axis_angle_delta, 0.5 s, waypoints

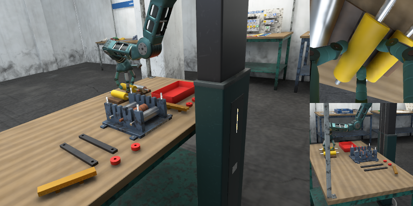R 486 -57 62, 1 0 -100, 6 100 0, 51, tips 0 -32 153, 30 17 153, -30 17 153. Base. Camera -448 728 411, 64 -68 -36, -75 -65 -9

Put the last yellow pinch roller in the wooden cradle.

position: -0.2 0.0 -2.0; rotation: -0.95 -0.24 0.21 0.1; gripper: 3.7; thumb: 0.0 3.2 -1.5; index: -1.8 -1.0 -0.7; middle: 1.8 -1.1 -0.7
base: 0.0 0.0 0.0
